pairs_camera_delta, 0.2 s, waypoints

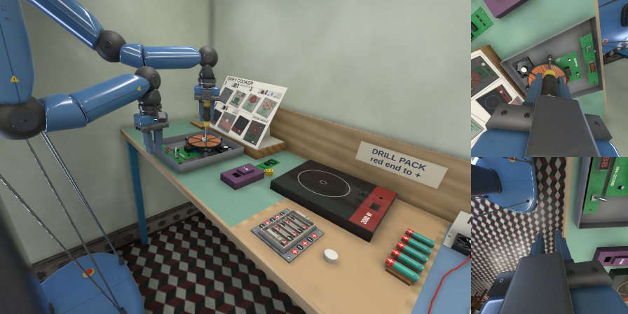R -276 -29 769, -7 90 43, 65 -29 70, 24. L -116 -159 914, -7 90 43, -99 -2 -13, 30. Base. Camera 1295, 7 -90 -43

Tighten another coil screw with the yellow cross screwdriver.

R: position x=+1 y=+0 z=+1 rotation rx=+0.0 ry=+0.0 rz=+0.1 | L: position x=-1 y=+6 z=+3 rotation rx=-1.4 ry=+16.4 rz=+8.4 grip=-30 | base forward=+0 left=+0 turn_left=+0.0
